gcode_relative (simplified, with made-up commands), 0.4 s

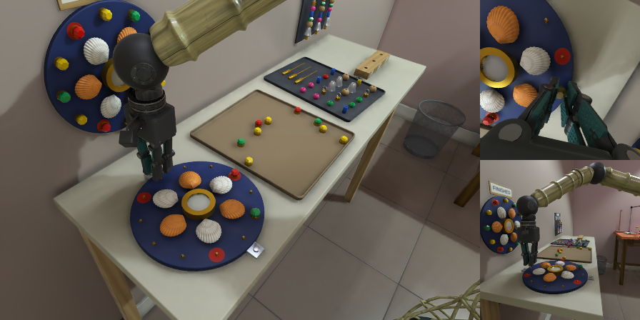R 931 27 52, 0 1 -100, 97 -25 0, 15. Base. Camera 630 418 523, 22 -70 -69, -93 -35 6

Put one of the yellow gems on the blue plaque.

G91 G1 X0.3 Y0.2 Z-6.1 A0.0 B0.0 C0.0 S0.4
